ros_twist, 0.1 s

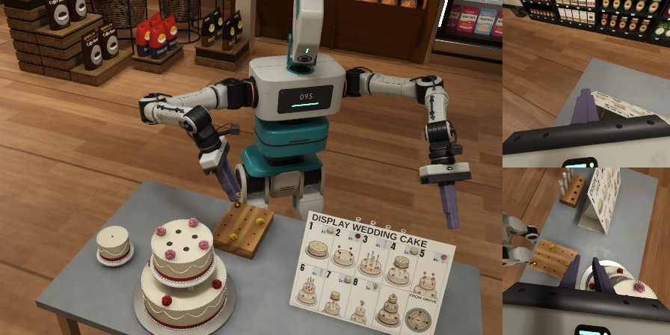R 471 -338 1112, 18 37 -91, 90 -43 1, 30. L 761 204 1132, 70 -6 -71, -6 -100 3, 0. Base. Camera 1504 -615 1979, -77 24 -59, 27 96 4

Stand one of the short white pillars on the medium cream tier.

right_twist: {linear: {x: -0.052, y: 0.229, z: -0.018}, angular: {x: 0.01, y: 0.00, z: -0.10}}
right_gripper: {position: 0.030}
left_twist: {linear: {x: 0.000, y: 0.000, z: 0.000}, angular: {x: 0.00, y: 0.00, z: 0.00}}
left_gripper: {position: 0.000}
cmd_vel: {linear: {x: 0.000, y: 0.000}, angular: {z: 0.00}}
